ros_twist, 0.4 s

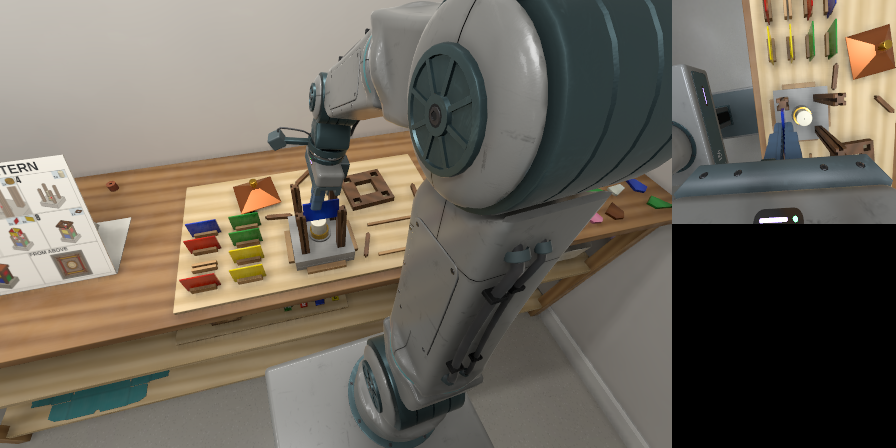R 412 47 221, 1 20 -98, 100 -7 -1, 3. Camera -4 128 682, 59 -18 -78, -29 -96 0

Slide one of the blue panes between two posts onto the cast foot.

twist: {linear: {x: 0.001, y: 0.001, z: -0.167}, angular: {x: -0.01, y: -0.02, z: 0.00}}
gripper: {position: 0.000}
